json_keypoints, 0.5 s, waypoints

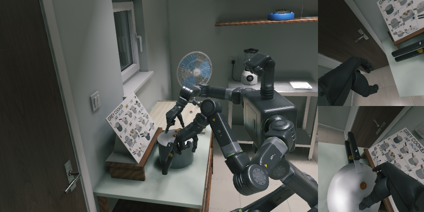R 490 -122 213, 0 0 -100, 88 48 0, 72, tips 15 -12 123, 15 106 124, 6 43 74, -10 40 66, -21 39 60. L 460 260 304, -1 0 -100, -100 -2 1, 44, tips 15 -17 124, 24 -76 125, 6 -77 126, -10 -41 66, -21 -39 60. Base. Camera 546 1216 911, 2 -93 -38, -100 1 -7
{"right": {"points": [489.4, -122.0, 332.6, 449.4, -144.4, 212.5, 530.0, -100.0, 212.7], "thumb": [15.1, -12.5, 122.9], "index": [15.2, 105.8, 123.7], "middle": [6.3, 43.3, 73.8], "ring": [-10.1, 40.0, 66.0], "little": [-21.2, 39.0, 59.6]}, "left": {"points": [460.3, 260.0, 423.7, 427.6, 259.6, 303.9, 491.8, 261.2, 303.6], "thumb": [14.8, -17.2, 124.3], "index": [23.8, -76.3, 125.2], "middle": [6.1, -76.6, 125.6], "ring": [-9.9, -40.5, 66.1], "little": [-21.4, -39.1, 59.5]}, "base": [0.0, 0.0, 0.000]}

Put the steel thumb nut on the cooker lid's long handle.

{"right": {"points": [454.6, -197.2, 327.0, 424.7, -211.0, 206.9, 485.4, -184.0, 207.1], "thumb": [15.2, 4.4, 124.4], "index": [15.3, 87.4, 125.5], "middle": [6.3, 43.3, 73.9], "ring": [-10.1, 40.0, 65.9], "little": [-20.9, 39.0, 59.7]}, "left": {"points": [460.0, 259.6, 424.0, 427.4, 259.4, 304.2, 491.3, 261.0, 303.8], "thumb": [14.9, -17.6, 124.3], "index": [23.8, -75.9, 125.1], "middle": [6.1, -76.0, 125.6], "ring": [-9.9, -40.5, 66.4], "little": [-21.5, -39.1, 59.9]}, "base": [0.0, 0.1, 0.000]}
